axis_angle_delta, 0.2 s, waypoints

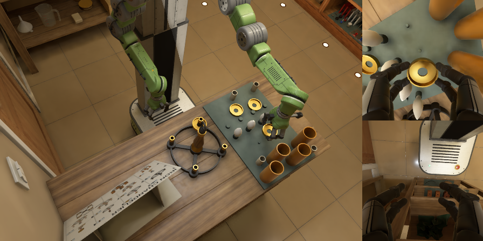R 172 -185 702, 0 0 -100, -8 100 0, 70, tips 18 -43 147, 18 43 147, -18 43 147, -18 -43 147. L 619 127 949, 1 0 -100, 89 -46 1, 50, tips 19 33 146, 18 -33 146, -18 -33 146, -18 33 146. Base. Camera 833 -576 2029, -36 31 -88, 53 84 8

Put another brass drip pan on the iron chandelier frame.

right position: 0.0 0.0 0.0; gripper: 7.1; thumb: 0.0 0.0 0.0; index: 0.0 0.0 0.0; middle: 0.0 0.0 0.0; ring: 0.0 0.0 0.0
left position: -0.4 0.5 3.0; rotation: 0.04 1.00 -0.01 0.5; gripper: 3.6; thumb: 0.0 -1.4 -0.3; index: 0.0 1.9 -0.5; middle: 0.0 1.9 -0.5; ring: 0.0 -2.0 -0.5
base: 0.1 0.0 0.0
